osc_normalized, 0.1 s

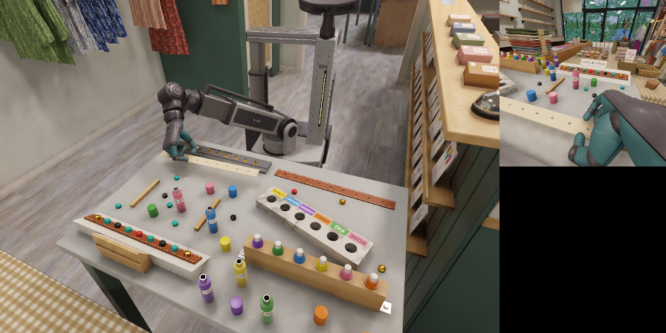R 600 -146 37, 6 57 -82, 100 -10 0, 8, tips 17 27 104, 18 67 106, 6 34 77, -8 30 70, -17 31 62. Base. Camera 1221 309 581, -73 -29 -62, -34 94 -5

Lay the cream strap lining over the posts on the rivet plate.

[-0.050, -0.003, 0.013, -0.006, 0.003, 0.000, 1.00, 0.000, 0.000, 0.000, 0.000, 0.000, 0.000, 0.000, 0.000, 0.000, 0.000, 0.000, 0.000, 0.000, 0.000, 0.000, 0.000, 0.000, 0.000]
